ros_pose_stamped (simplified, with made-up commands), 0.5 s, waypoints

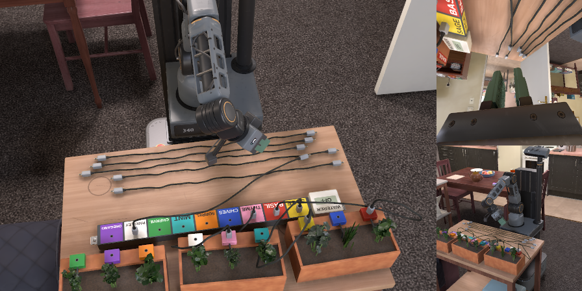R 452 122 922, -17 59 -79, -86 -48 -18, 18. Base. Camera 1196 -68 1886, -61 7 -79, 11 99 0
pose: {position: {x: 0.4522, y: 0.1216, z: 0.9217}, orientation: {x: -0.830, y: 0.452, z: 0.228, w: 0.232}}
gripper: {position: 0.0182}
base: {forward: 0.0000, left: 0.0000, turn_left: 0.000}

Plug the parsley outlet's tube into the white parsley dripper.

pose: {position: {x: 0.4167, y: 0.2527, z: 0.8290}, orientation: {x: -0.698, y: 0.533, z: 0.377, w: 0.294}}
